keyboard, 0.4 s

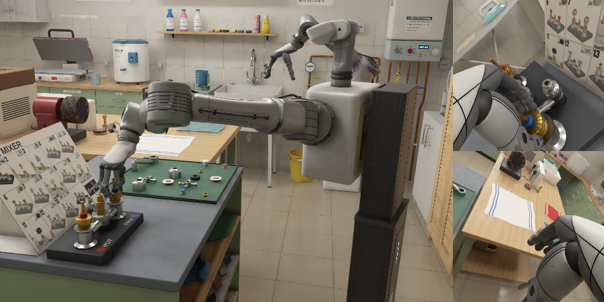R 232 226 1919, 0 100 0, -86 0 52, 104, tips 9 -10 133, 25 112 135, 7 113 135, -11 113 131. L -327 488 1221, -1 100 0, 36 0 93, 36, tips 14 -23 134, 26 -74 136, 7 -77 135, -11 -43 71. Base. Camera 1464, 0 28 96, 100 -2 0

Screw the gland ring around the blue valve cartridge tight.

L> x19 thumb 3 -28 -8 index -2 11 -3 middle 0 13 -4 ring 0 0 -3
